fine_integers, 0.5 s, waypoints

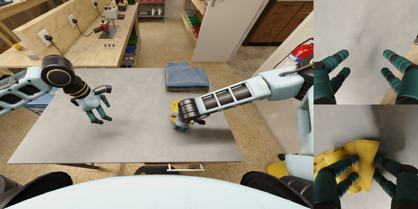R 375 -130 139, 26 -8 -96, -91 30 -28, 24, tips 18 -19 131, 19 21 131, -19 21 131, -19 -22 131. L 356 229 266, 0 -14 -99, -94 -34 5, 58, tips 19 37 131, 19 -37 131, -19 -37 131, -19 38 131. Base. Head 0 55. Camera 125 1 662, 57 0 -82, 0 -100 0
37463,-13010,13918,-17380,23927,-3369,2370,1849,-1863,13134,1857,2127,13056,-1857,2093,13063,-1857,-2155,13083,35629,22906,26605,24792,-17315,1243,5839,1896,3748,13139,1857,-3711,13091,-1857,-3728,13143,-1857,3758,13112,0,0,0,-14,9585

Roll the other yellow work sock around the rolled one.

38263,-13211,13718,-17422,23939,-3256,1247,1849,-981,13099,1857,1935,13057,-1857,1906,13062,-1857,-1869,13092,35720,22906,26573,24797,-17315,1234,5829,1896,3801,13088,1857,-3775,13091,-1857,-3787,13083,-1857,3797,13095,-8,-16,-2,78,9556
